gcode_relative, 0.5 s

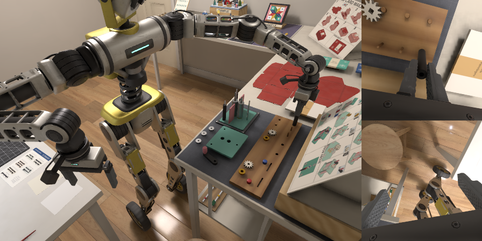R 300 -358 196, 0 0 -100, -79 -62 0, 110. L 548 416 92, 0 0 -100, -12 99 0, 15. Base. Camera 763 -420 715, -57 50 -65, 71 70 -8

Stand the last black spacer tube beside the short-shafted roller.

T2 G91 G1 X-0.5 Y-0.4 Z15.1 A0.1 B-0.2 C0.0 S0.0
